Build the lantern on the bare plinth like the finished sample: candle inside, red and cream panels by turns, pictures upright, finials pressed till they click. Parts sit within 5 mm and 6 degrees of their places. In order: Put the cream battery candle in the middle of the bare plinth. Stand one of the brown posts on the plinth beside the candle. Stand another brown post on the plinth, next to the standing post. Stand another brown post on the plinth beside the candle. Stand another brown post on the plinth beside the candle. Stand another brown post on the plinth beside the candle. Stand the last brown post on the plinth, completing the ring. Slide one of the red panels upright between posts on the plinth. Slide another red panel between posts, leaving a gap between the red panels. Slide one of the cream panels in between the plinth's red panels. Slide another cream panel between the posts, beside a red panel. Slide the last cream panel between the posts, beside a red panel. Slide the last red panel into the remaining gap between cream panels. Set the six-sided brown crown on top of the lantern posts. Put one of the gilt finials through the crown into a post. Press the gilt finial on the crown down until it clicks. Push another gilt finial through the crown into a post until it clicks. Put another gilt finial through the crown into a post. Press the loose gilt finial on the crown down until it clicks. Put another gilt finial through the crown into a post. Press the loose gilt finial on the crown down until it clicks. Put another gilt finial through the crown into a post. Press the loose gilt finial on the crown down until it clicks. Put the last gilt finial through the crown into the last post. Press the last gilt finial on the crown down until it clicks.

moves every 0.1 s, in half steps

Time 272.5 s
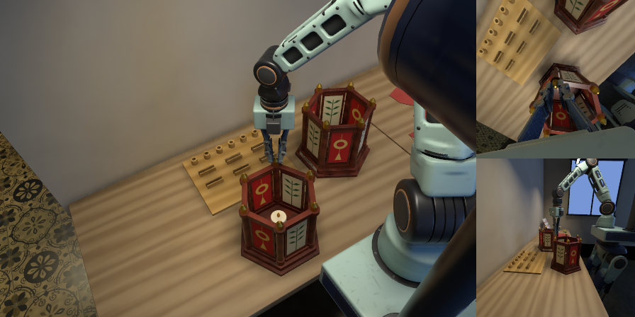C549 R508684411500600500599500488014e565557375

R498502502
R500498500
R500500500
hold
hold
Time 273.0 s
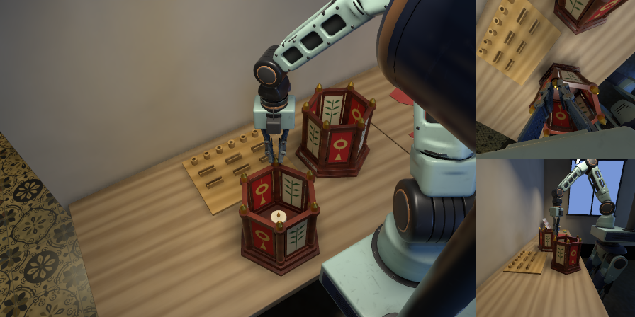C549 R508684411500600500599500488013e565557375

hold
R500500500500500500514
hold
hold
hold
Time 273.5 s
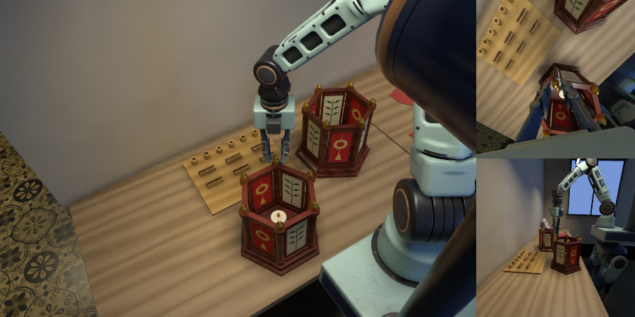C549 R508684411500600500599500488027e565557375

hold
hold
hold
hold
R500498500
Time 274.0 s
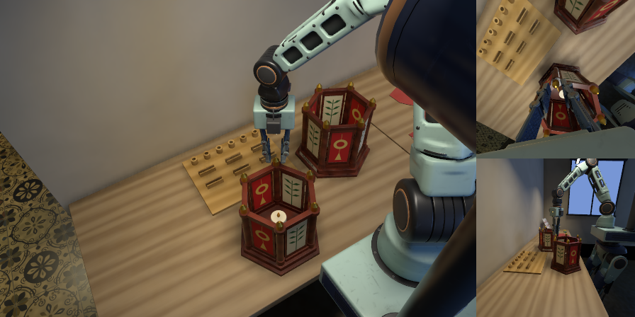C549 R508684411500600500599500488027e565557375

R500494500
R500490500500500500509
R502484500
R502476500500500500540
R500460498500500500540
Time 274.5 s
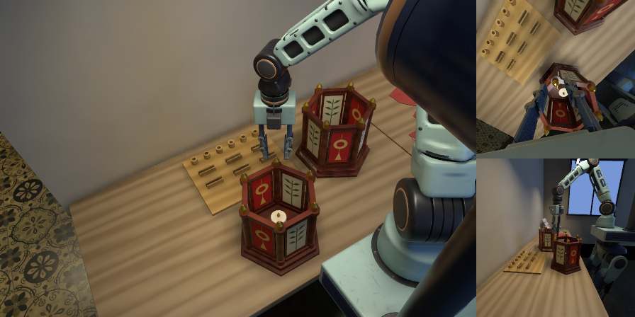C549 R509679411500600500599500488048e566555372

R498444498500500500540
R500432500500500500540
R500426500498500500540
R500424500498500498540
R498428500500500498540
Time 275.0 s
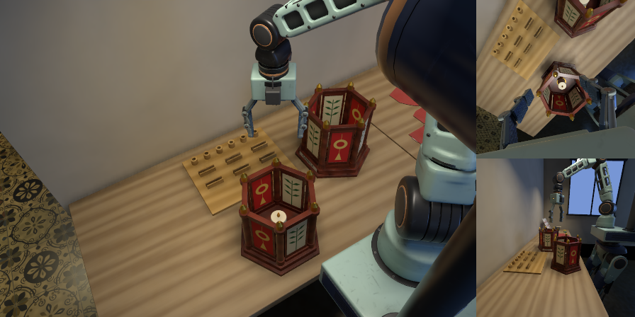C549 R509660411500600500599500488117e568550360

R498444500500500500528
R500462500
R500480500
hold
R500500500
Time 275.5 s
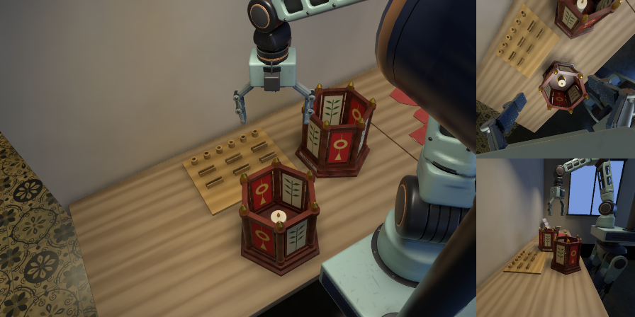C549 R508652411500600500599500488138e567548354

hold
hold
R500500500
hold
hold
